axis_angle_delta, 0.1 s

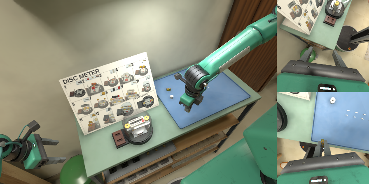R 409 -138 97, 1 -1 -100, 29 -96 1, 9. L 481 433 157, 6 -50 -86, -99 -13 0, 71. Base. Camera 109 242 763, 59 -26 -76, -48 -87 -7

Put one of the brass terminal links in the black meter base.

right position: 1.2 4.6 1.7; rotation: -0.01 0.01 1.00 9.0; gripper: 0.0
left position: 0.1 0.1 -0.1; rotation: -0.69 0.73 0.00 0.1; gripper: 7.1
base: 0.0 0.0 0.0
